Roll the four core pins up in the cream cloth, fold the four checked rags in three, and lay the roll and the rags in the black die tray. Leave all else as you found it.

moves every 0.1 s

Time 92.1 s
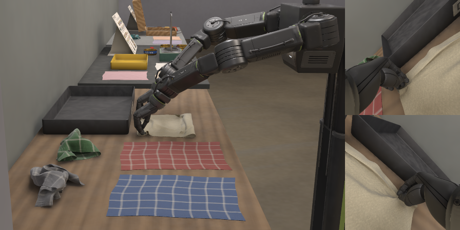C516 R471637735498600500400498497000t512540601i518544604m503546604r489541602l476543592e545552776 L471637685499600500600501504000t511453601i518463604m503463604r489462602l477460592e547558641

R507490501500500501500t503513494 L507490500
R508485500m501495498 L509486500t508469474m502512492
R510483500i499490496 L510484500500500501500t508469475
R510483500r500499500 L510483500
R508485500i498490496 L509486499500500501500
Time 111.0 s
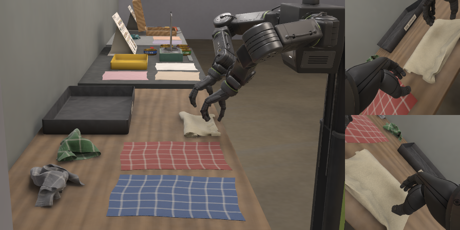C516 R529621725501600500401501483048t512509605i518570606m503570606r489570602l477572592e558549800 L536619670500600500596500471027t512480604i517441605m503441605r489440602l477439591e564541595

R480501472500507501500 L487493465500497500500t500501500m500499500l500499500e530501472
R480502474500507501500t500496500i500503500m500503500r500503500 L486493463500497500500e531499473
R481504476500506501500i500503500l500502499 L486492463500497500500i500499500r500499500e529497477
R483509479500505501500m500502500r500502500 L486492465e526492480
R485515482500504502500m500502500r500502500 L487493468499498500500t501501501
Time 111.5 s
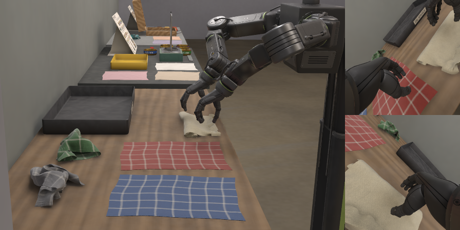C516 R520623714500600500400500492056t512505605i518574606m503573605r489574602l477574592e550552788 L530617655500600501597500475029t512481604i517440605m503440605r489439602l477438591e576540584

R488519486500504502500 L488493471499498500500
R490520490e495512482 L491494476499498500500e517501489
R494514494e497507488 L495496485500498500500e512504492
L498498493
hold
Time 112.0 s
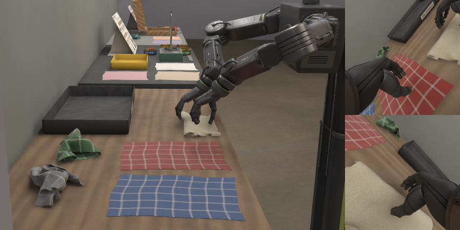C516 R516629710499600500400499496057t512505605i518574606m503575605r489575602l477574592e548556781 L526615646500600500597500477030t513482605i517439605m503440605r489439602l477438591e583539580

hold
hold
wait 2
R501499502 L501499502
hold
hold
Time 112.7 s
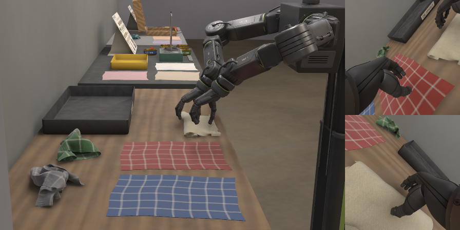C516 R516630710498600500400498496057t512505605i518574606m503575605r489575602l477574592e548556781 L526615646500600500597500477030t513482605i517439605m503440605r489439602l477438591e583540580

hold
L501500501
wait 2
R501501501
R501504501
R501506501
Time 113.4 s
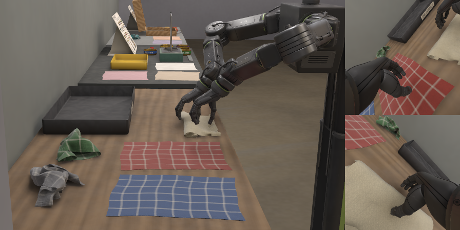C516 R516630710498600500400498496057t512505605i518574606m503575605r489575602l477574592e548557781 L526615646500600500597500477030t513482605i517439605m503440605r489439602l477438591e583540580

R501507500500501500500
R501507500
R501507500
R501507501
R501506501
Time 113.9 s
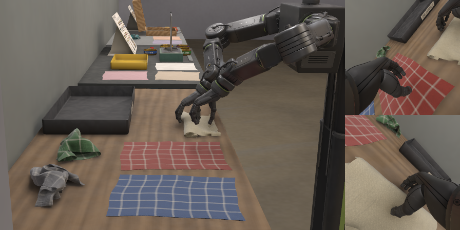C516 R516634710499600500400499497057t512505605i518574606m503575605r489575602l477574592e548559780 L526615646500600500597500477030t513482605i517439605m503440605r489439602l477438591e583540580

R501506501499500501500
R500506501
R500506501
hold
R501501500
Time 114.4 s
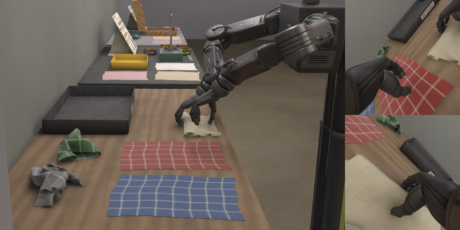C516 R516636710498600500400498497057t512505605i518574606m503575605r489575602l477574592e549561780 L526615646500600500597500477030t513482605i517439605m503440605r489439602l477438591e583540580

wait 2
R502500501
R502501501501500500500t500502500i500498500m500497500r501498500l500499500
R502501501t500504500i500496500m500495500r501496500l500497500
Rr500496500l499498499
Rt500504500i500496500m500495500r500495500
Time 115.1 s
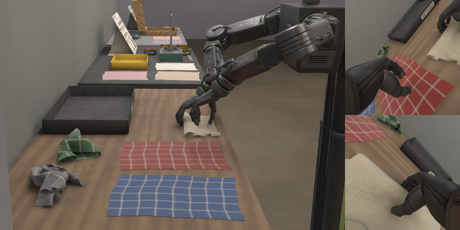C516 R516636710498600500400498497051t512507605i518571606m503571606r490572602l478569593e549561780 L526615646500600500597500477030t513482605i517439605m503440605r489439602l477438591e583540580

Rt500504500i500496500m500495500r500495500
Ri500495500m500495500r500495500l500498499
Rt500504500i500495500m500494500r500495500l500495500
Rt500504500i500495500m500494500r500495500l500494500
Rt500504500i500494500m500494500r500495500l500494500
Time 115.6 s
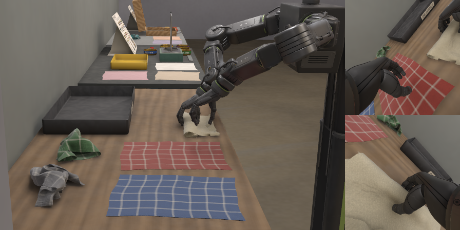C516 R516636710498600501400498497038t512512605i518564606m503563606r490565602l477566592e549561780 L526615646500600500597500477030t513482605i517439605m503440605r489439602l477438591e583540580

Rt500504500i500494500m500494500r500494500l500494500
Rt500505500i500494500m500494500r500494500l500494500
Rt500505500i500494500m500494500r500494500l500495500
Rt500505500i500494500m500494500r500494500l500495500
Rt500506499i500493499m500493499r500494500l500495500
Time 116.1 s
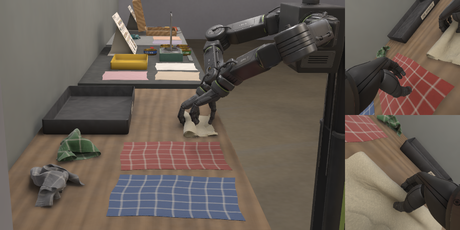C516 R516636710498600501400498497027t512517605i518557606m503556606r490557603l477557592e549561780 L526615646500600500597500477030t513482605i517439605m503440605r489439602l477438591e583540580

Rt500507499i500492499m500493499r500494499l500495500
Rt500503499i500492499m500492498r500493499l500495500
Rm500492499r500493499l500495500
Rt501510498i499495498m500496498r500493499l500495500
Rt502523495i499491496m501495497
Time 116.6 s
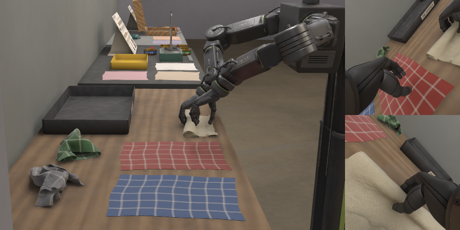C516 R516636710498600500400498497025t513514605i518552606m503551606r489550603l476550592e549561780 L526615646500600500597500477030t513482605i517439605m503440605r489439602l477438591e583540580

Rt503534490i499485494m501492496
Rt503536488i499484494m501491496r501494498l501499500
hold
Rt502536487i499482493m500490495l501498500
Rt502536487i500481493m500489496l500498500
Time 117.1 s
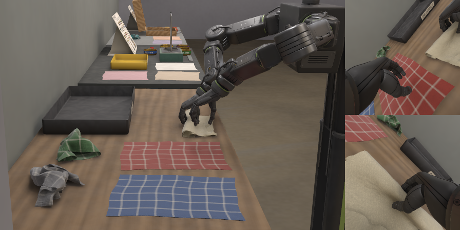C516 R516636710498600501400498497024t515516605i517553606m503552606r489550603l477548592e549561780 L526615646500600500597500477030t513482605i517439605m503440605r489439602l477438591e583540580

hold
Ri499480493l500498500
Rt501537486m501489495
Rl500498500
Ri500479492m501488495
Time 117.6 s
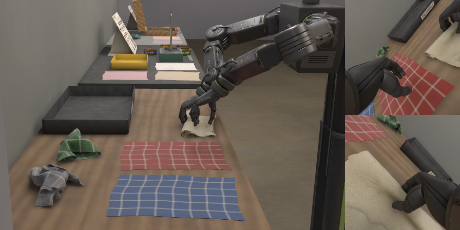C516 R516636710498600501400498497024t515516605i516553606m502551606r489549603l476546592e549561780 L526615646500600500597500477030t513482605i517439605m503440605r489439602l477438591e583540580

hold
hold
Rr501495498l501499500
hold
hold
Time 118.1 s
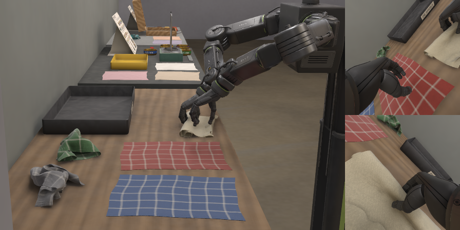C516 R516636710498600501400498497023t516516605i513553606m502551606r489549603l477545592e549561780 L526615646500600500597500477030t513482605i517439605m503440605r489439602l477438591e583540580

hold
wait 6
Rt500537486
hold
hold
hold
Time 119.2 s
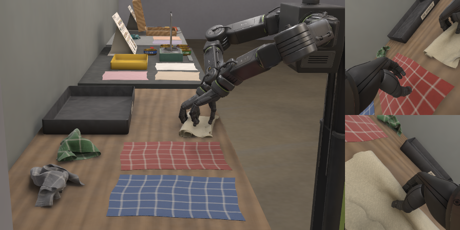C516 R516636710498600501400498497023t517517605i513554606m502551606r490548603l477545592e549561780 L526615646500600500597500477030t513482605i517439605m503440605r489439602l477438591e583540580

hold
hold
Rl500499500
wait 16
R501497500499499500500
R500494500499498500500
R500491501499497500500
R499489501500497500500
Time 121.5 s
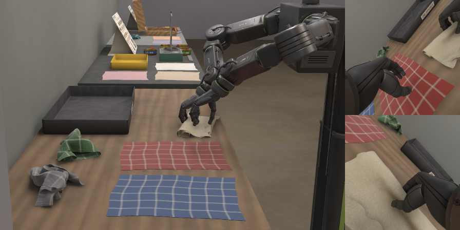C516 R516636710498600500400498495022t518517605i513554606m502551606r490548602l477544592e549560780 L526615646500600500597500477030t513482605i517439605m503440605r489439602l477438591e583540580

R499487501500496500500m502488495e497487503
R499485500500496500500e497487503
R499485500500496500500
R500486500500496499500
R500488501500496500500
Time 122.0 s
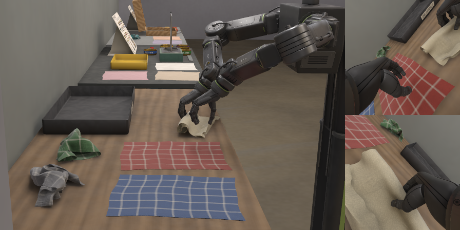C516 R515631710498600500401498489022t519518605i513554606m502551607r490548602l477544592e548556782 L526615646500600500597500477030t513482605i517439605m503440605r489439602l477438591e583540580

R500490501i504478492
R500492501499498500500
hold
Rt498540486m501487495l500498499
Rt498541485
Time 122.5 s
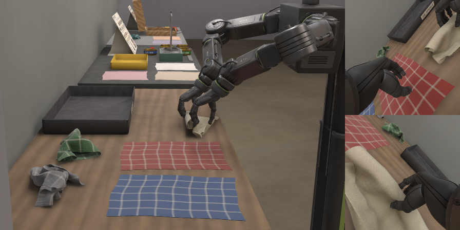C516 R515629710499600499401498486024t518513606i525550606m503549606r490548602l477545592e548555783 L526615646500600500597500477030t513482605i517439605m503440605r489439602l477438591e583540580

Rt499542485m501488495l500497499
Rt499543485i491482493
hold
Ri492481492
Ri497477491m500487494l500498500
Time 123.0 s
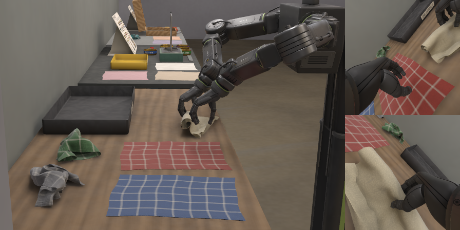C516 R514629710499600499401498486023t518516606i517553607m503550607r490547602l477542592e548555783 L526615646500600500597500477030t513482605i517439605m503440605r489439602l477438591e583540580

hold
Rt499540484
Ri504476491m502486494
hold
hold
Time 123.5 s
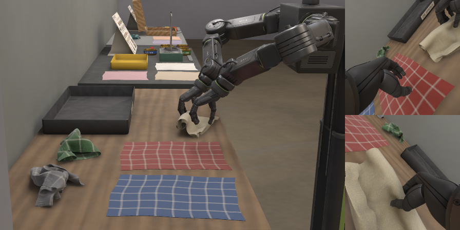C516 R514629710499600499401498486022t520517606i514553607m501550607r490546602l477541592e548555783 L526615646500600500597500477030t513482605i517439605m503440605r489439602l477438591e583540580

Rt497540484i502475490l500499500
Rm503486493r500497499
hold
Rt497541484
hold
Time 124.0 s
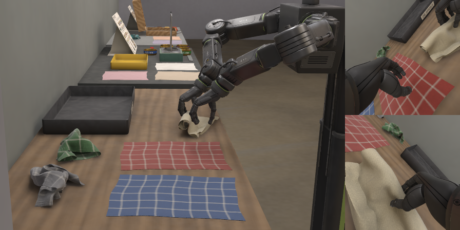C516 R514629710499600499401499486021t520517606i517553607m501549607r489546602l477540592e548555783 L526615646500600500597500477030t513482605i517439605m503440605r489439602l477438591e583540580

hold
hold
hold
hold
hold
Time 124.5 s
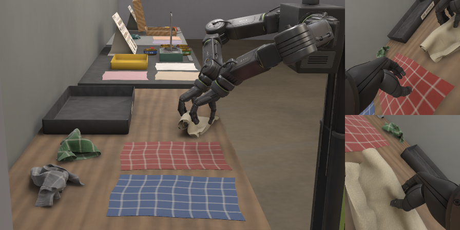C516 R514629710499600499401498486021t520517606i517553607m501549607r489546602l477540592e548555783 L526615646500600500597500477030t513482605i517439605m503440605r489439602l477438591e583540580

hold
hold
hold
hold
hold
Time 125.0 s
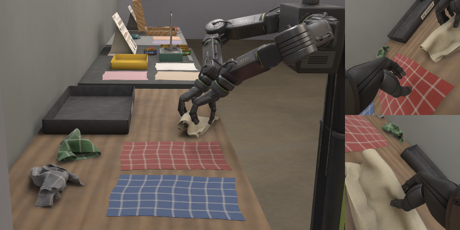C516 R514629710499600499401499486021t520517606i517552607m501549607r489546602l477540592e548555783 L526615646500600500597500477030t513482605i517439605m503440605r489439602l477438591e583540580

R500490500500499500500
R498482500501498500500
R495473500501497500500
R492469500501496500500e498479504
R489467500500495500500e498477503
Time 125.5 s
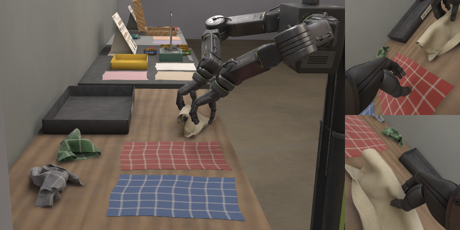C516 R512621710499600500402499482021t520517606i517552607m501549607r489546602l477540592e548551784 L526615646500600500597500477030t513482605i517439605m503440605r489439602l477438591e583540580

R486467500500495500500e498476502
R483470500500495500500
R481472499500495500500
R478476499500496500500
R475479500500497501500
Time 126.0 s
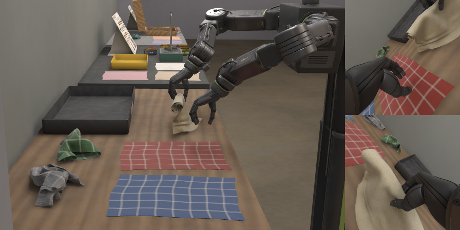C516 R504610709499600500403499476021t520517606i517552607m501549607r489546602l477540592e547542785 L526615646500600500597500477030t513482605i517439605m503440605r489439602l477438591e583540580

R472483499500498501500
R470485499500498501500e496490492
R469487499e495491489
R470490500500498500500
R472492499
